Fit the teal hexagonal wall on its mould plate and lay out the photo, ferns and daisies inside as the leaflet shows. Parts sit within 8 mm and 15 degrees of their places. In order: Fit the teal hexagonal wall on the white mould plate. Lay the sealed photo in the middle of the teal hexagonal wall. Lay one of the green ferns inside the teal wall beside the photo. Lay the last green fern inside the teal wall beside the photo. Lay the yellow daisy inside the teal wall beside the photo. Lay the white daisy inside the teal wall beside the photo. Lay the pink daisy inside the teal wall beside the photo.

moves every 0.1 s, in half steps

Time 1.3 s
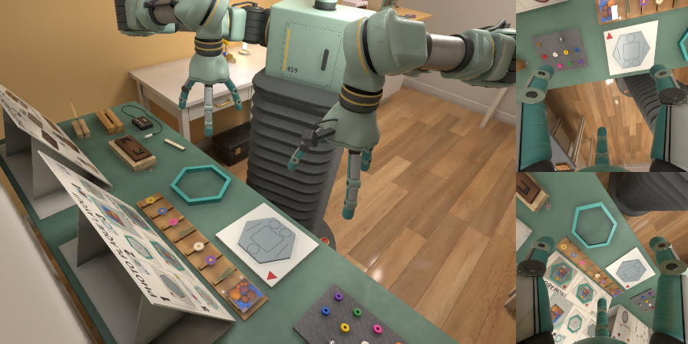C539 R477596428500600500591500458142t500418647i571541647m429541647e426554473 L542589363500600500409500542142t500582647i571459647m429459647e606538393

R501498502 L502498503
B502504500
L501498502 B506513500
R503498501 B511527500
B516540500
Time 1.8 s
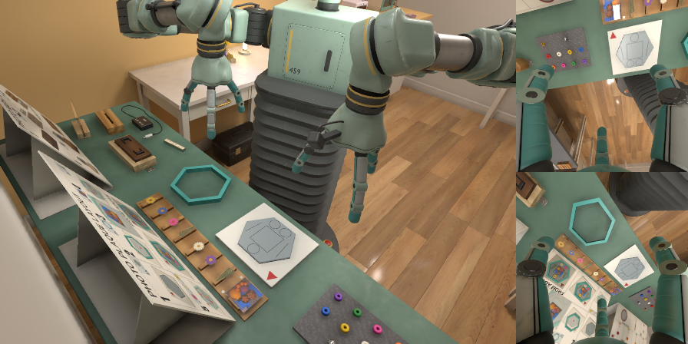C539 R480596424501600500591499458142t500418647i571541647m429541647e429554468 L545588359501600500409501543142t500582647i571459647m429459647e609539389

B521551500
B524558500
B525561500
B524559500
B522553500
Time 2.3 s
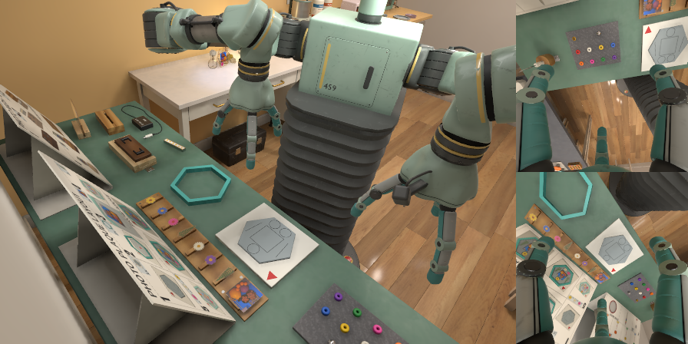C539 R503596398500600501591500458142t500418647i571541647m429541647e450554446 L568589334500600501409499542142t500582647i571459647m429459647e630539367

B519545500
B514534500
B509521500
hold
hold
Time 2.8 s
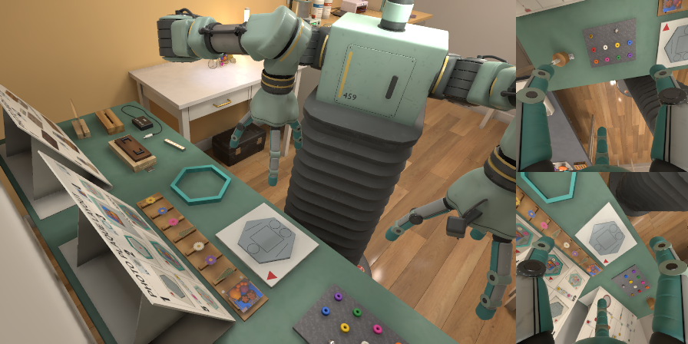C539 R512596389500600501591500458142t500418647i571541647m429541647e460554435 L577589324500600501409499542142t500582647i571459647m429459647e640538354

hold
L499496506
hold
hold
hold
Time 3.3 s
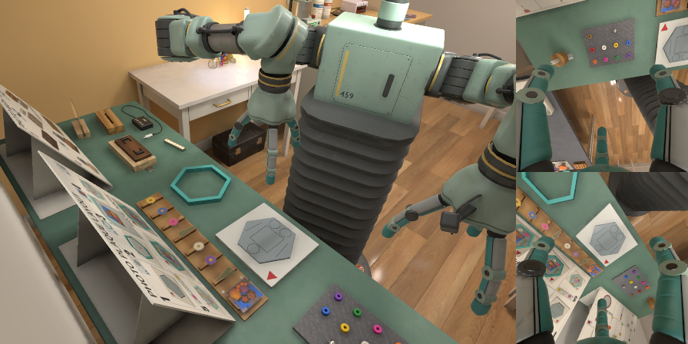C539 R512596389500600500591500458142t500418647i571541647m429541647e460554434 L577589325500600500409500542142t500582647i571459647m429459647e640538355

hold
hold
hold
hold
hold
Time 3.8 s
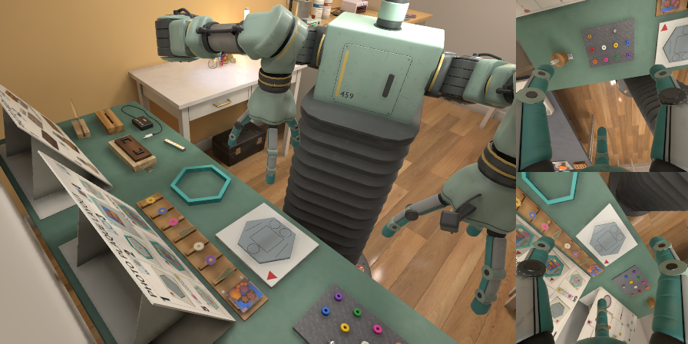C539 R511596390500600500591500458142t500418647i571541647m429541647e460554434 L576589325500600500409500542142t500582647i571459647m429459647e640538355

hold
Rt500499499i501501499m499501499
Rt500493496i507504496m493504496
Rt500483490i515509491m485509491
Rt500478484i521512485m479512485
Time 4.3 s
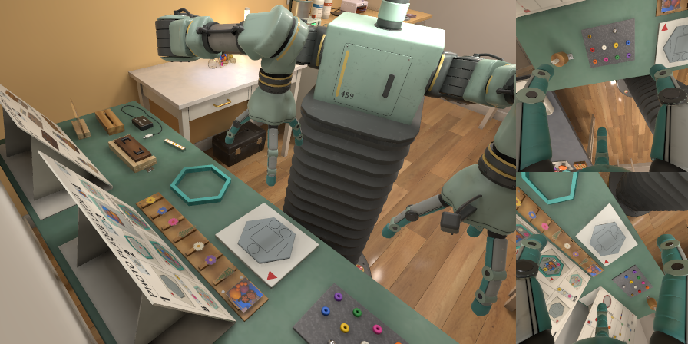C539 R511596390500600500591500458142t500406640i581547641m419547641e460554434 L576589325500600500409500542142t500582647i571459647m429459647e640538355

Rt500480484i518510485m482510485
Rt500489490
hold
hold
hold
R486510519500498500500t500507506i493496504m507496504
